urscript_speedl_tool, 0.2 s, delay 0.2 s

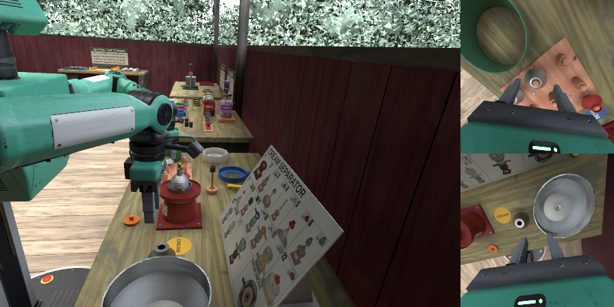R -144 325 483, 0 100 -1, 6 -1 -100, 41. L -260 477 1164, 0 100 0, 75 0 -66, 70. Base. Camera 537, 2 37 93, 100 -6 0

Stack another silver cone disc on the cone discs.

speedl(in_tool([0.002, 0.000, 0.001, 0.00, 0.00, 0.00]), a=5) # right
rq_move(160) # right
speedl(in_tool([0.000, 0.002, 0.055, 0.00, 0.00, 0.00]), a=5) # left
rq_move(93) # left
set_base([0.000, 0.000, 0.00])
